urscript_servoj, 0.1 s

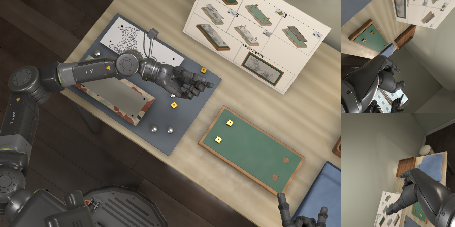R joints 39 100 18 129 -100 80 -25, 384 -373 524, 90 42 -15, 32 -85 -42, 72, tips 15 -12 123, 16 105 124, 6 44 75, -10 40 66, -21 39 60. L joints 69 35 -62 91 -50 31 -66, 563 -26 324, 14 -82 55, -25 51 82, 15, tips 15 -25 124, 15 -68 126, 7 -44 74, -10 -40 66, -21 -39 60. Torso joints 269. Base. Camera 165 -166 1498, 22 14 -97, 57 -82 1
servoj([0.6788, 1.7522, 0.3167, 2.2498, -1.7397, 1.4014, -0.4351]) # right
rq_move(64) # right
set_thumb([0.015, -0.012, 0.123]) # right
set_index([0.016, 0.105, 0.124]) # right
set_middle([0.006, 0.044, 0.075]) # right
set_ring([-0.010, 0.040, 0.066]) # right
set_little([-0.021, 0.039, 0.060]) # right
servoj([1.2011, 0.6044, -1.0782, 1.5811, -0.8751, 0.5351, -1.1476]) # left
rq_move(214) # left
set_thumb([0.015, -0.025, 0.124]) # left
set_index([0.015, -0.068, 0.126]) # left
set_middle([0.007, -0.044, 0.074]) # left
set_ring([-0.010, -0.040, 0.066]) # left
set_little([-0.021, -0.039, 0.060]) # left
set_torso([0.269])
set_base([0.000, 0.000, 0.0000])

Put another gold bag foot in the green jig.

servoj([0.6800, 1.7513, 0.3165, 2.2487, -1.7400, 1.4027, -0.4362]) # right
rq_move(65) # right
set_index([0.016, 0.106, 0.124]) # right
set_middle([0.006, 0.043, 0.075]) # right
servoj([1.0896, 0.6830, -0.9582, 1.5972, -0.6196, 0.3791, -1.0240]) # left
set_thumb([0.015, -0.025, 0.125]) # left
